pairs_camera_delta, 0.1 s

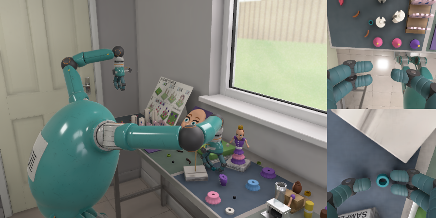R 235 281 1341, 2 96 28, -64 -21 74, 27, tips 0 -24 130, 12 20 130, -12 21 130. L -267 -117 1779, 1 95 30, 50 25 -83, 26, tips 0 22 129, 12 -21 130, -12 -21 130. Base. Camera 675, -1 -95 -30

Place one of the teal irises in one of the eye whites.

R: position x=+0 y=+1 z=+1 rotation rx=+0.1 ry=+0.0 rz=+0.0 grip=-7 thumb thumb_x=+0 thumb_y=+4 thumb_z=+0 index index_x=+0 index_y=-4 index_z=+0 middle middle_x=+0 middle_y=-5 middle_z=+0 | L: grip=-1 thumb thumb_x=+0 thumb_y=+0 thumb_z=+0 index index_x=+0 index_y=+0 index_z=+0 middle middle_x=+0 middle_y=+0 middle_z=+0 | base forward=+0 left=+0 turn_left=+0.0
